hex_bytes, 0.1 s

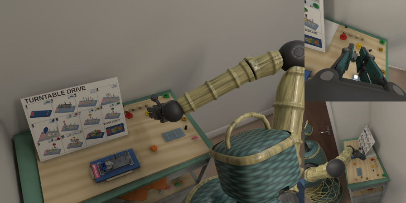R 77 897 815, -28 73 63, 90 -4 44, 19. Camera 1059, 6 71 70, 100 -8 0

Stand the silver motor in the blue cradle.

80879B7BF7CC7BE767E6B
